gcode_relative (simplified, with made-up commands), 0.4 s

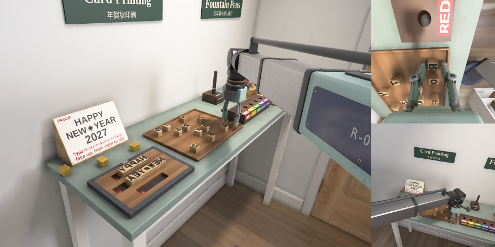R 11 -817 34, 0 0 -100, -72 70 0, 36. Base. Camera 294 6 434, -12 -89 -44, -99 11 5

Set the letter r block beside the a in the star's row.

G91 G1 X0.0 Y0.0 Z0.0 A0.0 B0.0 C0.5 S0.0
